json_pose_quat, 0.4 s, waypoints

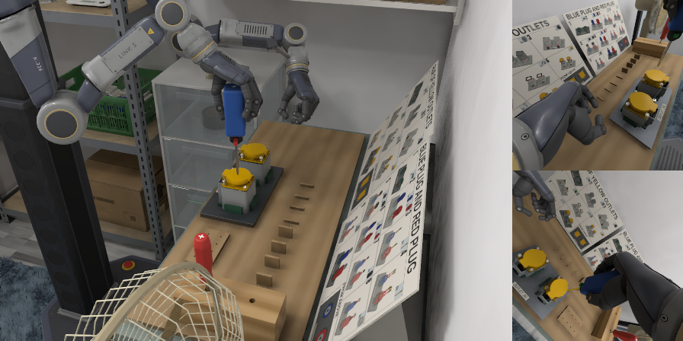R 471 -34 278, 6 -16 -98, 95 31 1, 37, tips 17 20 124, 21 72 125, 4 72 125, -13 73 121, -28 68 109. L 522 206 143, -27 -42 -87, -84 54 0, 6, tips 18 -32 107, 18 -62 108, 6 -44 74, -10 -40 66, -22 -39 59. Base. Camera 817 -887 743, -28 78 -55, 95 33 -1
{"right": {"position": [0.471, -0.034, 0.278], "rotation": [0.073, 0.584, 0.807, -0.048], "gripper": 0.037, "thumb": [0.017, 0.020, 0.124], "index": [0.021, 0.072, 0.125], "middle": [0.004, 0.072, 0.125], "ring": [-0.013, 0.073, 0.121], "little": [-0.028, 0.068, 0.109]}, "left": {"position": [0.522, 0.206, 0.143], "rotation": [0.228, 0.463, -0.848, 0.123], "gripper": 0.006, "thumb": [0.018, -0.032, 0.107], "index": [0.018, -0.062, 0.108], "middle": [0.006, -0.044, 0.074], "ring": [-0.010, -0.040, 0.066], "little": [-0.022, -0.039, 0.059]}, "base": [0.000, 0.000, 0.000]}

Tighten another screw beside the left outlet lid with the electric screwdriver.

{"right": {"position": [0.445, -0.034, 0.279], "rotation": [0.063, 0.684, 0.724, -0.059], "gripper": 0.022, "thumb": [0.015, 0.041, 0.119], "index": [0.020, 0.060, 0.122], "middle": [0.004, 0.066, 0.123], "ring": [-0.013, 0.070, 0.120]}, "left": {"position": [0.522, 0.207, 0.143]}}
